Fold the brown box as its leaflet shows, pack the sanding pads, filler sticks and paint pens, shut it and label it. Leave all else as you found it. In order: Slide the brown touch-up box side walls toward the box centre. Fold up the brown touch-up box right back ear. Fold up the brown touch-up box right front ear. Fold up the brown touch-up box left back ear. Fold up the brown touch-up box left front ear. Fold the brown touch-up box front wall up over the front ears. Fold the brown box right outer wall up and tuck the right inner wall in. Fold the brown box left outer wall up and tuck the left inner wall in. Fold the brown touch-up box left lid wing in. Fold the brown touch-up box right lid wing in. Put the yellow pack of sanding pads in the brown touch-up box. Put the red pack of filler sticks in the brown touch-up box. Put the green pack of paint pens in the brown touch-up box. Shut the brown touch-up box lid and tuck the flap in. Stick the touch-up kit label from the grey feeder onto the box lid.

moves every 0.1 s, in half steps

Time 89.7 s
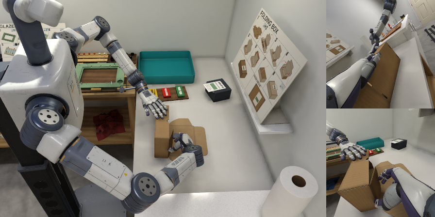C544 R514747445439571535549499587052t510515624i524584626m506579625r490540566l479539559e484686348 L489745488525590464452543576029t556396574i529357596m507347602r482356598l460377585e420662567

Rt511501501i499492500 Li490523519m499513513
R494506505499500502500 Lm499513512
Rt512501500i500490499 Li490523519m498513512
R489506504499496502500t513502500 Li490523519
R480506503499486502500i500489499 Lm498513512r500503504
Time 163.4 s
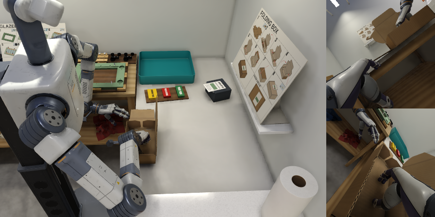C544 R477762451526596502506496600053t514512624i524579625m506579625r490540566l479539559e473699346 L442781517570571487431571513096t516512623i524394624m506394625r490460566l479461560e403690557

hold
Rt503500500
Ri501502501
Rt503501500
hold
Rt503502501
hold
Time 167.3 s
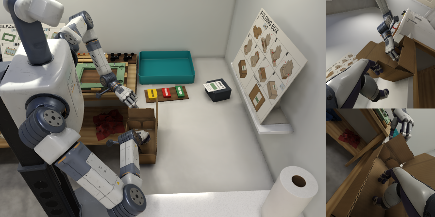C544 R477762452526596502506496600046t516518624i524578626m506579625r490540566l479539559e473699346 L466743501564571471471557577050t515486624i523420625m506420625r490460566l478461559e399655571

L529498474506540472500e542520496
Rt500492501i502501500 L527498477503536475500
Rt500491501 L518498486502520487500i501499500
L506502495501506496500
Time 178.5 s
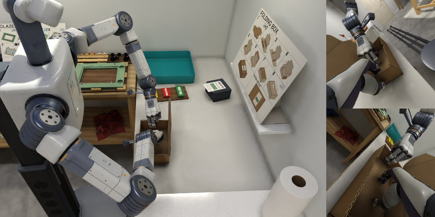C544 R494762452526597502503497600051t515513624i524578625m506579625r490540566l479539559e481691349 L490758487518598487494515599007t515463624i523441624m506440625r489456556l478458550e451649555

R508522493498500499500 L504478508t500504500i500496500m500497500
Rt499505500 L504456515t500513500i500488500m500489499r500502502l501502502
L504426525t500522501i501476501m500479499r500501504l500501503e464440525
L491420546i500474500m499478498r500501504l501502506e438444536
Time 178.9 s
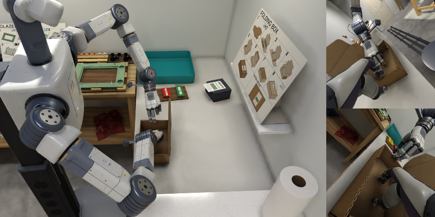C544 R494762452526597502503497600051t515514624i524579625m506579625r490540566l479539559e481691349 L490745491518597487494515599042t515480624i523422625m506423625r490458558l478459553e447642558

L470436567t500512500i500490500m500488499r501503505l500501503e407462548
L457454582i500501500m500499500r501503504l501502503e386488550
L453460587i500505500m500504501r500502504l501501503
Rt499505500 L451460586
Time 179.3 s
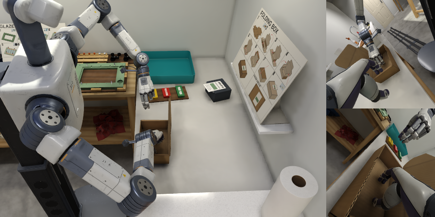C544 R494762452526597502503497600051t515513624i523579625m506579625r490540566l479539559e481691348 L480734507518597487494515599054t515487624i523418625m506418625r490461564l479461558e424638568

L451458586
L462472564500500503500r500499501l500500501
Ri500502501 L483488533r500499501l500500501
Lr500499501
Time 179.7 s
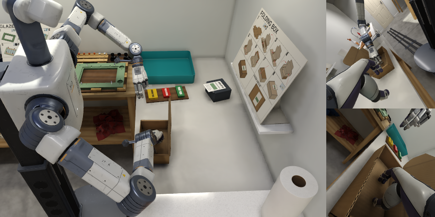C544 R494762452526596502503497600050t514514624i523579625m506579625r490540566l479539559e481691348 L473729518518598487494515599054t515487624i523418625m506419625r490460565l479461559e403642572

hold
R509522494t500505500
Ri501503500
L505504504
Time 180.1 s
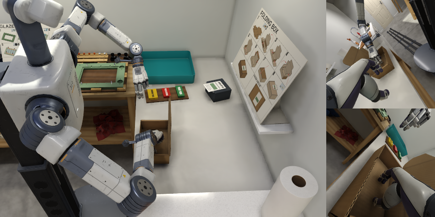C544 R494762452526596503503496600050t514515624i523579625m506579625r490540566l479539559e481691348 L474729518517598487494514599054t515487624i523418625m506419625r490460566l478461559e404642571

L506504505
Rt500504500 L506504505
L505502504
Rt500504500
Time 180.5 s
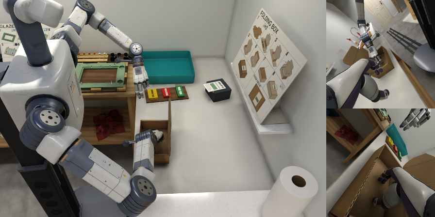C544 R494762452526596502503497600050t515515624i524579625m506579625r490540566l479539559e481691348 L474729518517598487494514599054t515487624i523418625m506419625r490460566l478461559e404642571

hold
Ri500503501
Rt501503500 L507502500499498502500
L513498500497494500500
L520494497494488501500
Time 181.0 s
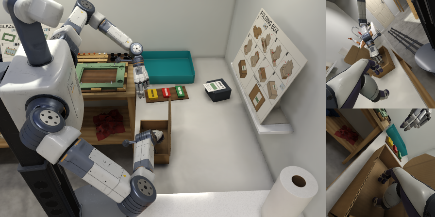C544 R494762452526596503503496600050t515515624i524579625m506579625r490540566l479539559e481691348 L475728518518597486491516598054t515487624i523418625m506419625r490460566l478461559e404642571

L528490496490484500500
L538486493487478500500
L545482493486472502500
L552478494483466503500
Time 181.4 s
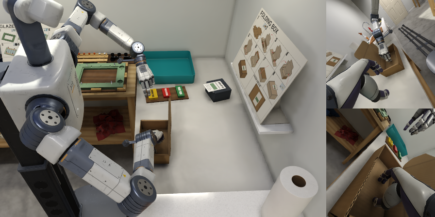C544 R494762452526596503503496600050t515515624i524579625m506579625r490540566l479539559e481691348 L482725516520596481474524593054t515487624i523418625m506419625r490460566l478461559e405642571

L561474498479460502500
L568470503476456505500
Rt501503500 L572468506472452507500
Ri501504501 L577466510471448509500
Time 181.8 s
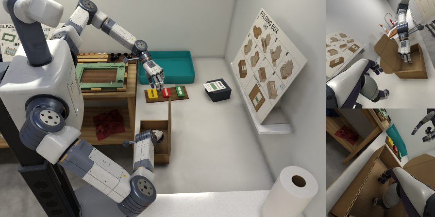C544 R494762452526596503503496600050t515515624i524579625m506579625r490540566l479539559e481691348 L494718516523593472448536578054t515487624i523418625m506419625r490460566l478461559e407642571

L580468519470442510500
R508524496497502500500 L581470528466438512500
Rt501503500 L578472535464436515500
Ri500505500 L576476541460434520500
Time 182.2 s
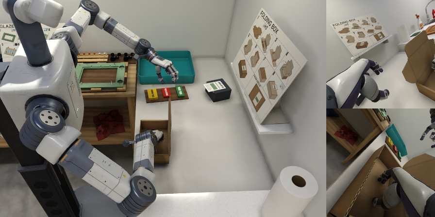C544 R494762452526597503503496600050t515514624i524578626m506579625r490540566l479539559e481691348 L512710521530587460416544531054t515487624i523418625m506419625r490460566l478461559e410642571

L573482549461432523500
L564492552458432526500
L555500553456430530500
L545510553455432534500e518500499
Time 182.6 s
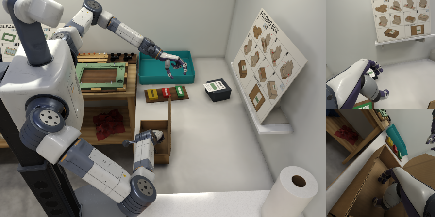C544 R494762452526597503503497600050t515514624i524579625m506579625r490540566l479539559e481691348 L524708531536579450407526474054t515487624i523418625m506419625r490460566l478461559e414642571

L535518551453432537500e518504499
L524526542450434540500e518506499
Ri500505500 L511532533451436543500e518506499
L500536520451440546500e518506499
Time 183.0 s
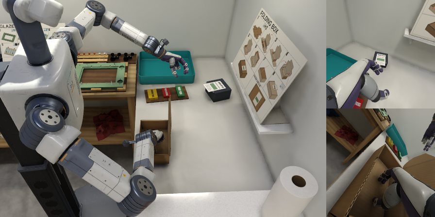C544 R494762452526597502503497600050t515515624i524579625m506579625r490540566l479539559e481691349 L528713539539571441428483432054t515487624i523418625m506419625r490460566l478461559e418643570

L491538506450444548500e519506494
Rt502502500i500505501 L483536493449448549500e519508494
R508522496 L477534481449452552500e518506496
L472528467451458553500e519510494
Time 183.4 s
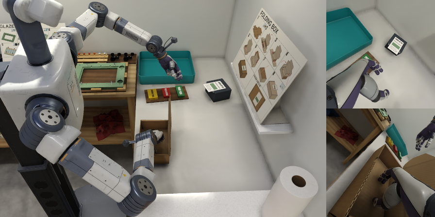C544 R494762452526597502503497600050t515514624i524579625m506579625r490540566l479539559e481691349 L523719536539561431470438428054t515487624i523418625m506419625r490460566l478461559e421644569

L468520456451462553500
L465512449452468552500
Ri500506501 L468500446454474548500
L468494442456478547500
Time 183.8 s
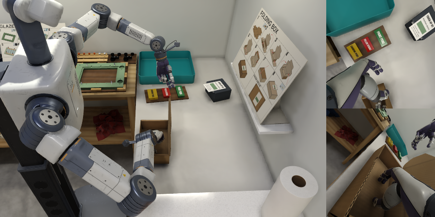C544 R494762452526597503503496600050t515514624i524579625m506579625r490540566l479539559e481691349 L515719524535549421512413451054t515487624i523418625m506419625r490460566l478461559e425646568

L471486441457482545500
L473480445460488540500
L477474451463490537500
Rt503502501 L479472455465492534500
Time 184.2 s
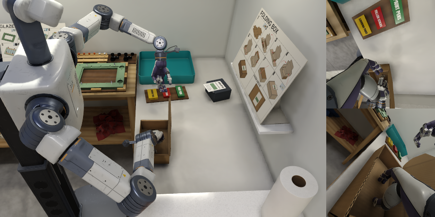C544 R494762452526597503503496600050t515514624i524579626m506579625r490540566l479539559e481691348 L508714512531536412542411479054t515487624i523418625m506419625r490460566l478461559e427647567

L482472460469496529500
L488472466475498524500
L490476473477500521500
Rt502502500 L493480480481500516500
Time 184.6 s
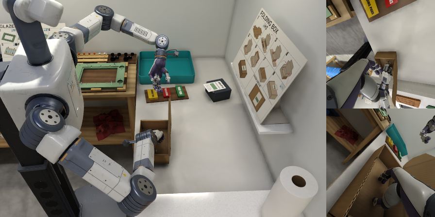C544 R494762452526597502503497600052t515514625i523582626m506579625r490540566l479539559e481691349 L504708505528525407555417494054t515487624i523418625m506419625r490460566l478461559e429647567

L497486488486500512500
Ri500501500 L499490492491500508500
Ri501500500
hold
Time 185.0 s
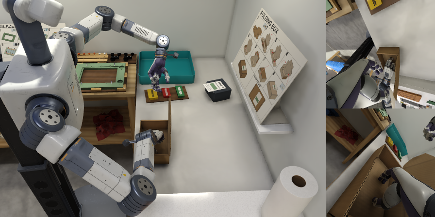C544 R494762452526596502503497600052t516514625i524583626m506579625r490540566l479539559e481691349 L503705503527521406560420500054t515487624i523418625m506419625r490460566l478461559e429648566

Ri501499500
Ri500498500
hold
Rt501503500i500497499
hold
Ri500496500 L506502499
Ri500495500
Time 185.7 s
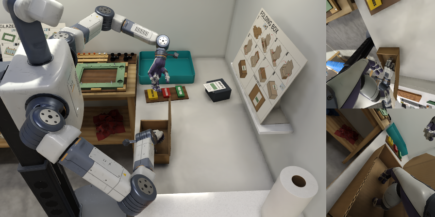C544 R494762452526596501504498600053t515514624i524582625m506579625r490540566l479539559e481691349 L503705503527521406560420500054t515487624i523418625m506419625r490460566l478461559e429648566

hold
Rt501504500i500494500
hold
Ri500493500 L505504496
L510510473
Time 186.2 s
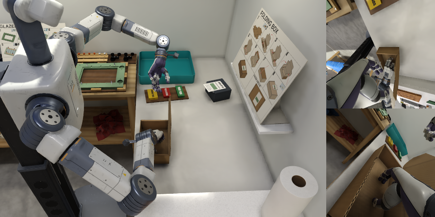C544 R494762453526596502504497600053t515513624i524582625m506579625r490540566l479539559e481691349 L503705502527521406560420500054t515487624i523418625m506419625r490460566l479461559e430648566

Rt500505500i500493500 L515514449500498500500
Ri500492500 L520516435
Rt500506500 L520516435
L519516444499498502500
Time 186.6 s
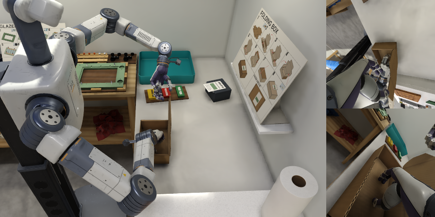C544 R494762453526597502504497600053t515513624i524581625m506579625r490540566l479539559e481691349 L506708489528520406560420500054t515487624i523418625m506419625r490460566l478461559e436650564

Ri501492500 L518514451
Rt500507500i501491500 L516512457
L515510459
Ri500492500 L512508474
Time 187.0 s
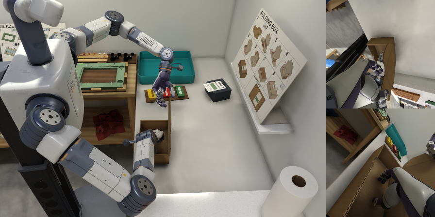C544 R495762453526596503504496600050t514515624i524580626m506579625r490540566l479539559e481691349 L509710480528520406560420501054t515487624i523418625m506419625r490460566l478461559e441652561

hold
hold
Rt502503500
hold
Rt502501500i499493499
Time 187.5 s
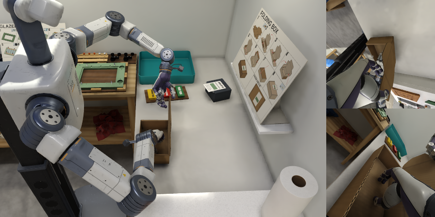C544 R495762453526596504503495600046t514518624i524579626m506579625r490540566l479539559e481691349 L509710480528520406560420501054t515487624i523418625m506419625r490460566l479461559e442652560

Rt502500500 L504502498501502488500t500488500i500512500m500512500
R504524488497502500500t503499500 L502504497501502468500
Rt503498501 L498506496500502453500t500489500i500512500m500512500
Rt503497501 L494506498499502447500t500491500i500504500m500505500
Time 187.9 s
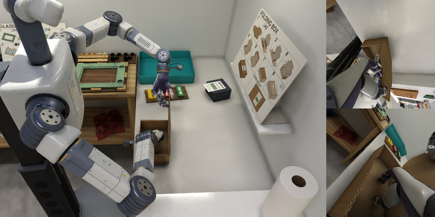C544 R495762453526596504504495600044t514519624i523577625m506579625r490540566l479539559e480692348 L509710479530515406543410500033t515478624i523429625m506430625r490460566l478461559e438653563

R504524491497500500500t504495501 L491506498500502446500t500503500i500505500m500505500
Rt504494501i500496500 L491510498500500446500i501506500m500504500
Rt504494501i501497500 L491510498500498446500
Rt504494501i501498500 L494510498499498444500i501507500
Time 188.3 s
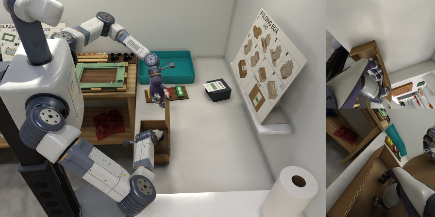C544 R495762453526596503503496600045t514518624i523576625m506579625r490540566l479539559e481691349 L506712479533502406506400500033t520481625i523430626m506436625r490460566l478461559e427656566

Rt504493501i501499500 L494510498499500444500t497482496i500509497m500506497r500500499l500500499
Rt504492501 L497512498499500444500t498467490i499516494m500513494r500500497l501500498
Rt505491501i501500500 L498514499499498447500t500458482i498520492m499518491l501499497
L498518499500498450500t500466485m499512494r500500497e465552494
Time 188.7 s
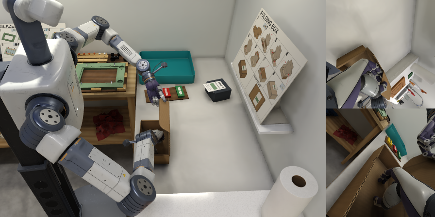C544 R495762453527596503503496600045t514518624i524576625m506579625r490540566l479539559e481691349 L504713479531489406468405500004t520463620i522438624m506449619r490460563l479461557e419663567

Rt505490501i501501500 L500518500500500453500t499477490i498520492m499508497r500500497l501499497e461562489
Rt505489501 L500518500499500454500t498484494i499519494m500503501r500500497
Rt505488501i500502500 L501518498498500456500t497489497i501512497m501500502r500500497l500500498
Rt505487501 L504518498498500452500t496496499i502507498m501496503r500499497l500500498
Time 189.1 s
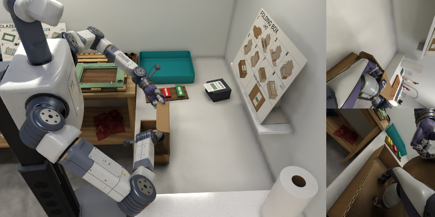C544 R495762453527596503503496600045t515518624i524576625m506579625r490540566l479539559e481691349 L504715479527481406442419500000t520461621i521441624m505454618r490460560l479460554e410677564

Ri500503501 L507516498498500449500t495501501i501504499m501494503l500500498e441618439
Rt505486501i501504501 L508514499498500446500t493505502i501502500m500493504r500499498l500499498e441626419
L509514502499500444500t491507502i501500500m500494503r500499498e449626400
Rt506489501 L508512503499500457500t491506501i501499500m500495502l500499499e468588419
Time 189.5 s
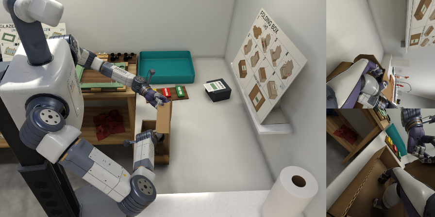C544 R495762453527596503503496600053t514511625i523578625m506579625r490540566l479539559e481691349 L504718479517471406415448501008t521467623i522440625m506446623r490459557l479459552e399701549

Ri501503500 Lt493504500r499499500l500500501e486542458
Li501500500m500496502r499500502l500500502
Rt507493500i501503500 Lt495502500m501495502r500500503l501501503
Rt507494500 Lr500501504l501501503
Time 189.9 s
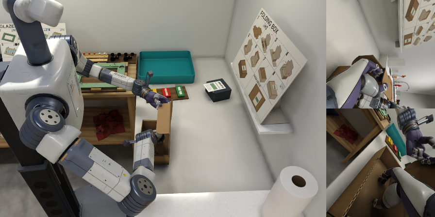C544 R495762453527596502503497600053t514511625i524579625m506579625r490540566l479539559e481691349 L503718479515469406410456501014t519471624i523438626m506445624r490458559l478459553e397706544

Lt496501500l501501503
Rt507495500 L506502502t497501500i500501499m500497501
Rt507496500i501503501 L497496518t499500500i500501500m500499500l500500499e488498499
Rt508496500 L484490538t500501500i500499500r500500498e470498497
